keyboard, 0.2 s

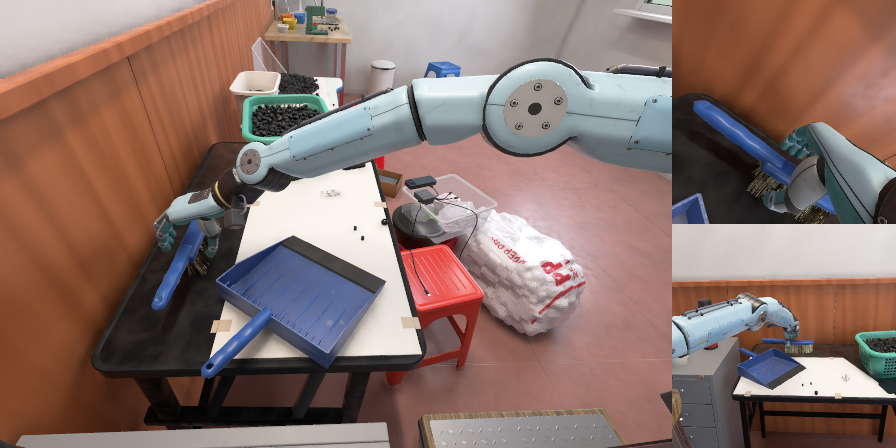R -269 441 445, -26 96 -1, -96 -26 -4, 63, tips 15 8 125, 21 86 126, 4 86 125, -12 86 122, -28 88 110. Camera 497, 3 64 77, 100 -4 0

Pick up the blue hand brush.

> x6 thumb 0 4 0 index 0 -3 0 middle 0 -5 0 ring 0 -5 0 little 0 -2 0
